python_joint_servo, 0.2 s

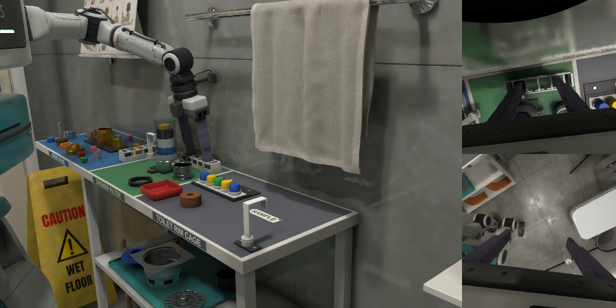R joints 30 119 -5 125 126 -97 28, 262 -390 313, 0 0 -100, 0 -100 0, 128. L joints 94 77 -113 108 75 -68 71, 429 431 34, 14 10 -98, 58 -82 0, 74. Torso joints 342. Base. Camera 514 -765 352, 0 97 -26, 100 -1 -4
right.servo_j([0.531, 2.073, -0.095, 2.176, 2.204, -1.691, 0.485])
right.gripper.move(0.128)
left.servo_j([1.642, 1.336, -1.973, 1.883, 1.305, -1.185, 1.232])
left.gripper.move(0.074)
torso.move(0.342)
base.move(0.000, 0.000, 0.000)

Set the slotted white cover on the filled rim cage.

left.servo_j([1.641, 1.336, -1.972, 1.880, 1.306, -1.185, 1.229])
left.gripper.move(0.053)
